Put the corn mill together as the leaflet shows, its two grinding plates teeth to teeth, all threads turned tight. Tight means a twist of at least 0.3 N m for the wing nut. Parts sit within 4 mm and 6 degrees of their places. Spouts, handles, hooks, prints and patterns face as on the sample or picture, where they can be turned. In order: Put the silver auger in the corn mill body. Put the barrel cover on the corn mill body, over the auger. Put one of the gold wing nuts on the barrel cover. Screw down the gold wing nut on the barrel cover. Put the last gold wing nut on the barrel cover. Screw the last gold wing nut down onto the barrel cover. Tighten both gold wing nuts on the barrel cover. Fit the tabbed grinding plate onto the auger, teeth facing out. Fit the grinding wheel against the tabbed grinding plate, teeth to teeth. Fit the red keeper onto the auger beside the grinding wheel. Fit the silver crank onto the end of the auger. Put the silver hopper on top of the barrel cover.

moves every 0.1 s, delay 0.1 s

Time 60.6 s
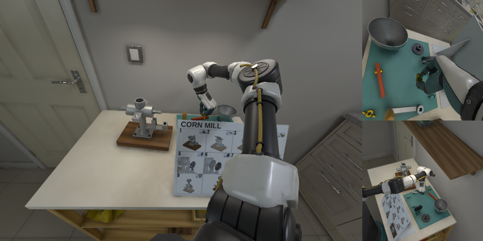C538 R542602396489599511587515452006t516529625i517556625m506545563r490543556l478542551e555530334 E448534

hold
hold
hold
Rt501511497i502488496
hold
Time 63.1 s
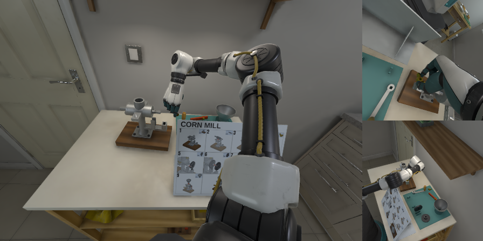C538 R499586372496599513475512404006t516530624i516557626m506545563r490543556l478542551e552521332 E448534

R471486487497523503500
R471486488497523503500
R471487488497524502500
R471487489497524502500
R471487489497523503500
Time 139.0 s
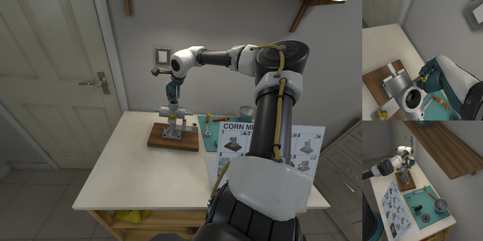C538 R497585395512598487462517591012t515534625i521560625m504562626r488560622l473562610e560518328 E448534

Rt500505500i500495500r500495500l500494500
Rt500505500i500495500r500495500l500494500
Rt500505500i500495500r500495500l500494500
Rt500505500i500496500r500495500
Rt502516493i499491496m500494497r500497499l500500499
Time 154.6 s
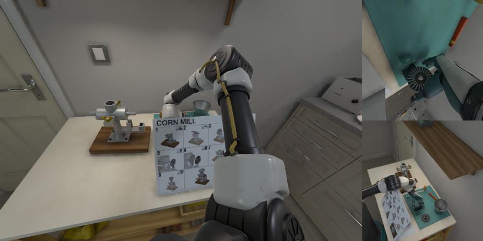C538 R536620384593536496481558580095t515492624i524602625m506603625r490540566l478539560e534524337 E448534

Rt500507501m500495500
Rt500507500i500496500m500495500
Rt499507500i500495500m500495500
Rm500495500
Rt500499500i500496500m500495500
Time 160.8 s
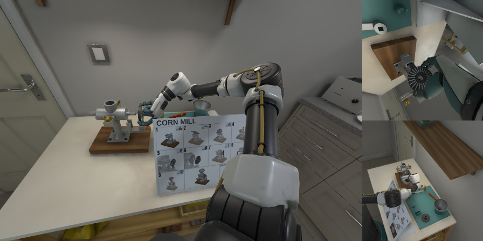C538 R463590373408535516508558419072t515504624i524591625m506591625r490543556l478542550e560532334 E448534

hold
R500498498
hold
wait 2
R500497498
R498497498501500501500
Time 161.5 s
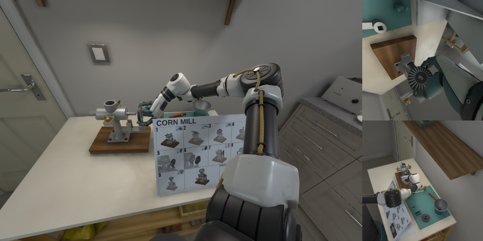C538 R462590373408535517507558419072t515504624i524591625m506591625r490543556l478542550e560532334 E448534

R496497498
R495497497501499501500
R495498497
R495498497500499501500
R495497497
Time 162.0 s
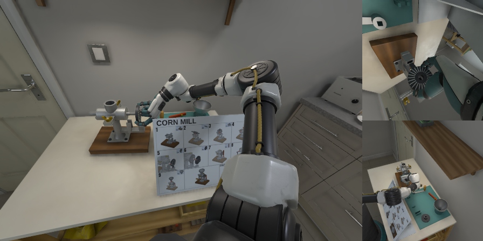C538 R460590372407533516507559419072t515504624i524591625m506591625r490543556l478542550e557530334 E448534

R495497498501500501500
R495497498
R495497497
R495497497
R495497498
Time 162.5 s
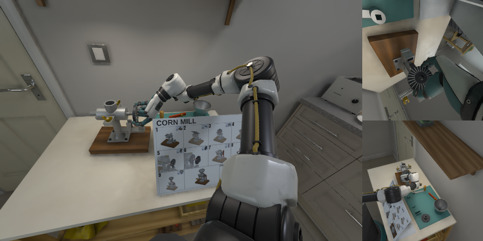C538 R457590372407533516507559420072t515504624i524591625m506591625r490543556l478542550e554528335 E448534

R495497498501500500500
R495497498
R495497497
R495498497
R495498498
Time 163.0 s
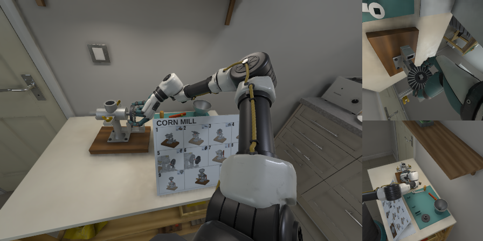C538 R453590372407533516507560420072t515504624i524591625m506591625r490543556l478542550e551526335 E448534

R496497498
R497497498502500500500
R498497498503500500500
R499496498501500500500
R499495499497500500500
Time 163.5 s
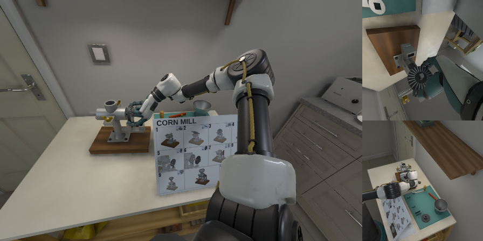C538 R452590372407532517507561421072t516504624i524591625m506591625r490543556l478542550e550525335 E448534

R499495499495500500500
R499496497494500500500
R500497497
R500499497501500500500
R500499498505500501500
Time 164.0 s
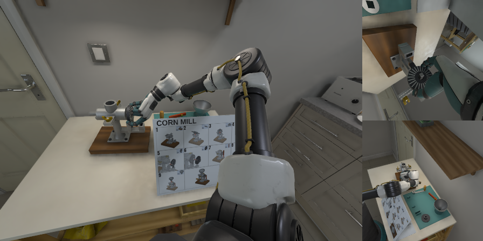C538 R452590371407534515507556418072t517504625i524592625m506591625r490543556l478542550e547525335 E448534

R499498499508500501500
hold
R499497498498500500500t498537494i498479499m501480497
R498497498
R497497498
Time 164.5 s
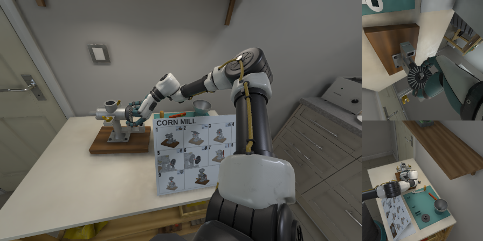C538 R451590371407533516507559420072t515504624i525591625m507591625r490543556l478542550e547524335 E448534

R497497498500500500500
R497497498
R497497498
R498497498
hold
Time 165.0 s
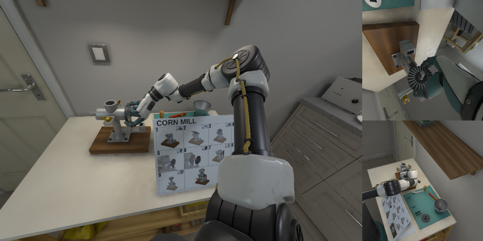C538 R449590371407533516507559420072t515504624i525591625m507592625r490543556l478542550e545523335 E448534

hold
R500498498t500524498i498486500m500486498
Rt500506500i499497500m500497500
Rt500499500i500502500m500501500
Rt500497500i500503500m500503500
Rt499492500i500506500m500506500r500499501l500500501
Rt499486499i499511499m500513500r500498504l500499503
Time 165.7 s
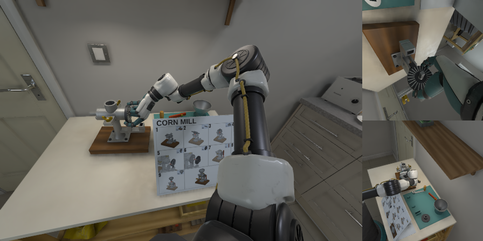C538 R449590371407532516507559420081t515500624i525596625m507595625r490543556l478542551e545523336 E448534

Rt500490499i499508500m499509500l501497504
Rt500496500i499502501m499503500r500499506l501499504
hold
Rm500498500l500500502
Rt500501500r500500502l500500502
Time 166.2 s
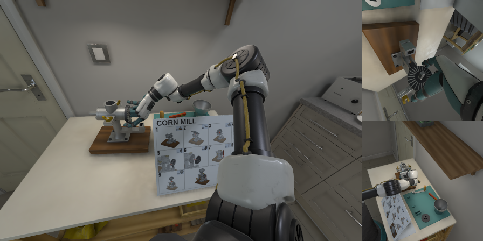C538 R449590371407533516507559420096t515491624i524602626m506602625r490541563l478540556e545523336 E448534

Rr500500502
Rr500500502l500500502
R501498498t500506500i500497500m500495500r500499502l501499503
R504497498
R508495497t500506500i500497500m500495500
R515493496i500497500m500496500
R522492497501500498500i500496500
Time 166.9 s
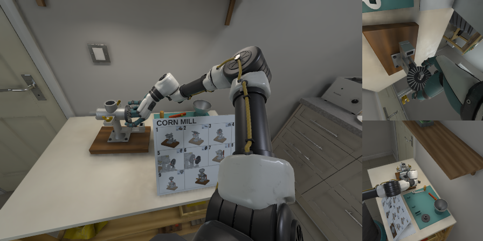C538 R451589371407533516507559420084t515498624i524598626m506597625r490540566l479539560e550525335 E448534

R528494499501499495500m500498500
R533499503502498492500i500500499
R537505507503496487500i500499499
R540510510504496482500i500499500
R542512512505495480500
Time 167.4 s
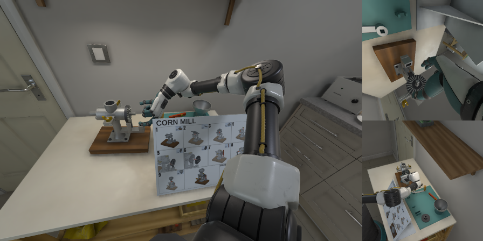C538 R468590373412546514519560422080t515499624i524594625m506595625r490540566l479539560e560530333 E448534

R544514512506495479500
R544513512506495478500
R546513512505496478500
R546513511505496478500
R546513511505495478500
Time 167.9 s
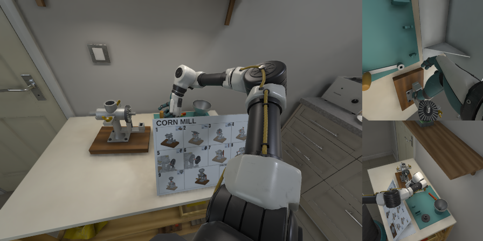C538 R496601381437577513550553432080t515499624i524594626m506595625r490540566l479539560e561530333 E448534

R546512511505495478500
R545511510505496478500
R545511509505496478500
R544511509505496479500
R542510509505496481500
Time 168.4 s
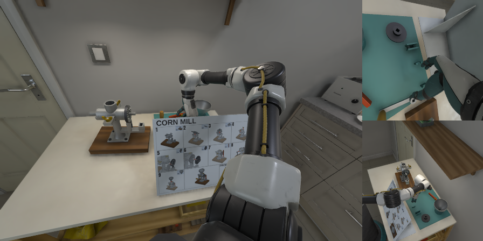C538 R522609387469594517573535441080t515499624i524594626m506595625r490540566l479539560e561531333 E448534

R542510508505496481500
R542510508504496481500
R542510507504496481500
R541509507504496481500
R537508506504496483500
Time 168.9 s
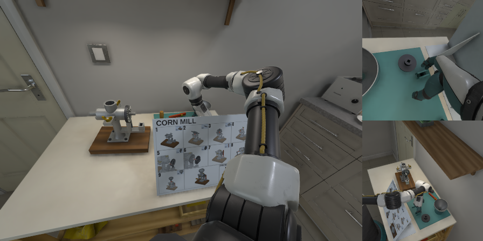C538 R543615392497597523584515448080t515499624i524594626m506595625r490540566l479539560e562535334 E448534

R531507505503497486500
R523504503503498490500
R513501501502499494500
R505499499
hold
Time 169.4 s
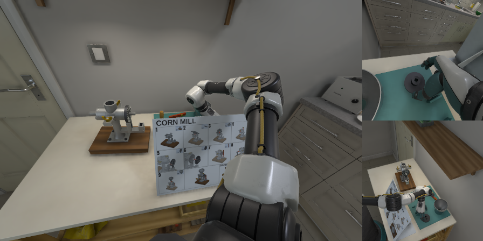C538 R556618395515595527587500451080t515499624i524594626m506595625r490540566l479539560e563537334 E448534

hold
hold
R501502498t500506500i500496500m500495500
R501506499
R501511500500499499500t500506500i500496500m500495500
R501514501t500506500i500496500m500495500
